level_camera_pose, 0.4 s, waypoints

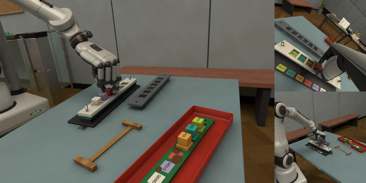R -135 268 714, 0 100 -1, 91 -1 -41, 9, tips 21 44 177, 22 86 178, 10 64 89, -14 60 80, -31 59 73. Base. Camera 1182, -3 37 93, 100 9 0
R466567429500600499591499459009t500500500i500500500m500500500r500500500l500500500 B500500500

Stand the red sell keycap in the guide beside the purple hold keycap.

R466567429500600499592500460014t500497500i499503500r499500500l501500500
